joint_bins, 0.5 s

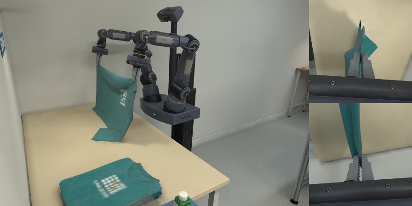R joints -14 3 -15 80 -19 83 90, 439 -332 368, 24 -1 -97, 97 -4 24, 4. L joints 7 8 16 77 -23 84 -87, 468 292 367, 23 -1 -97, 97 -4 23, 4. Torso joints 478. Base. Camera 1038 1317 625, -54 -78 -32, -83 56 1

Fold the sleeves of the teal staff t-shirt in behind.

111 105 148 108 114 161 145 0 126 105 130 103 134 155 115 4 128 128 128 128
